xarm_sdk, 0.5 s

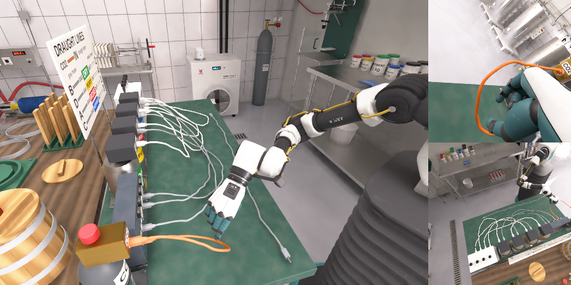R 469 -336 915, 33 -2 -94, 84 45 29, 16, tips 15 25 124, 16 69 126, 6 43 74, -10 40 66, -21 39 60. Base. Camera 692 -61 1444, -49 -67 -56, -80 60 -1
arm.set_servo_cartesian([469.2, -336.0, 915.5, 163.0, 9.6, 115.4])
arm.set_gripper_position(139)
arm.move_thumb(15.4, 25.3, 124.1)
arm.move_index(15.5, 68.6, 125.6)
arm.move_middle(6.2, 43.3, 73.8)
arm.move_ring(-9.9, 40.1, 66.0)
arm.move_little(-21.3, 38.6, 59.7)
base.move(0.0, 0.0, 0.0)

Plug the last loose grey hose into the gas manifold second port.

arm.set_servo_cartesian([459.4, -321.4, 908.7, 163.1, 5.1, 111.5])
arm.move_thumb(15.9, 24.8, 124.2)
arm.move_index(15.6, 68.5, 125.2)
arm.move_middle(6.1, 43.4, 74.0)
arm.move_ring(-10.0, 40.0, 65.9)
arm.move_little(-20.6, 38.7, 59.0)
base.move(0.2, -0.1, 0.0)
